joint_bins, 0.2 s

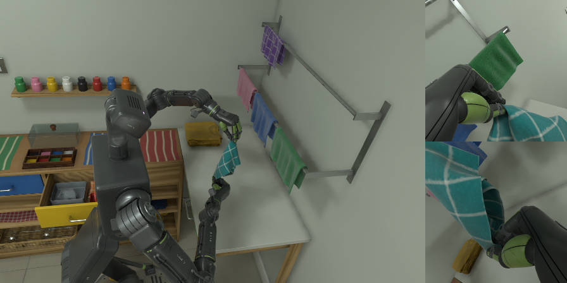R joints 35 33 -67 112 -13 -16 144, 436 88 384, -1 100 -9, 100 1 1, 0, tips 15 41 125, 21 51 126, 5 49 126, -12 47 121, -27 49 110. L joints 90 52 -63 114 83 -54 20, 494 88 599, 29 -33 -90, -62 65 -44, 0, tips 15 -42 125, 21 -53 126, 4 -51 126, -12 -47 122, -28 -49 109. Torso joints 471. Base. Camera -15 -852 1383, 32 73 -60, 94 -33 10

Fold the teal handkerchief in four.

128 128 128 128 128 128 128 0 128 128 128 128 128 128 128 128 128 128 128 128 128 128 128 128 128 128 128 128 128 128 0 128 128 128 128 128 128 128 128 128 128 128 128 128 128 128 128 128 128 128
